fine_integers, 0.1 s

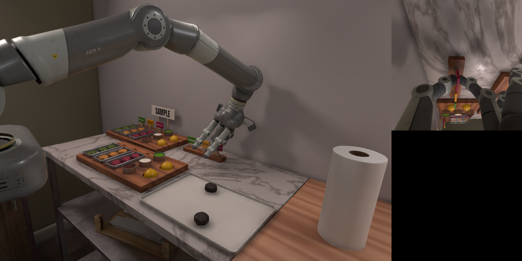R 761 25 60, -11 33 -94, -98 -18 5, 0, tips 0 -11 175, 30 118 162, 0 10 177, -30 114 166. Base. Camera 85 -621 392, 63 73 -28, 76 -65 3
76090,2539,6019,-22397,18755,4498,0,0,-1126,17480,3034,11845,16247,0,1017,17744,-3034,11405,16593,0,0,0

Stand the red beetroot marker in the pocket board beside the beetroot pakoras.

75833,2800,8152,-22399,18747,4479,0,0,1221,16191,3034,11062,16833,0,-2666,15454,-3034,10990,16901,18,0,0
